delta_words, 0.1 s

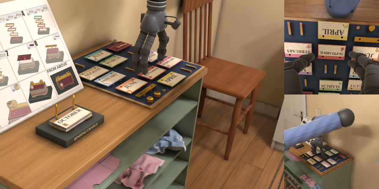R 67 488 1177, 0 100 0, -53 0 -85, 106, tips 0 -65 176, 15 63 177, -15 64 178. Camera 1346, 3 46 89, 100 -7 0

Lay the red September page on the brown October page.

R left 3 down 15 away 1 tipaway 0 close 1t500500500i500500500m500500500
